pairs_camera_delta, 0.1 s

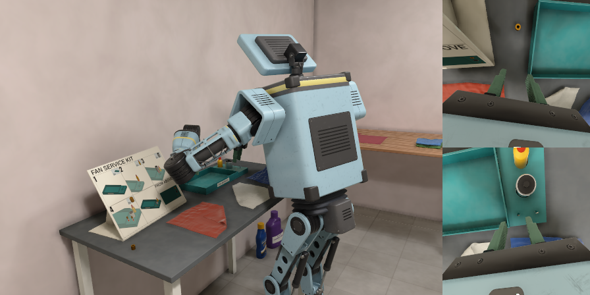R 87 65 1982, -13 93 34, 49 -24 84, 39. L -137 126 1685, -1 94 34, 70 -24 67, 42. Base. Camera 635, -4 -97 -24

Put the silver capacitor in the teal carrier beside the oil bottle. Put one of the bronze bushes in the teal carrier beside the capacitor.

R: position x=+0 y=-1 z=+0 rotation rx=+0.1 ry=+0.0 rz=+0.0 | L: position x=-25 y=+10 z=-46 rotation rx=-2.4 ry=-4.7 rz=-2.6 | base forward=+0 left=+0 turn_left=+0.0
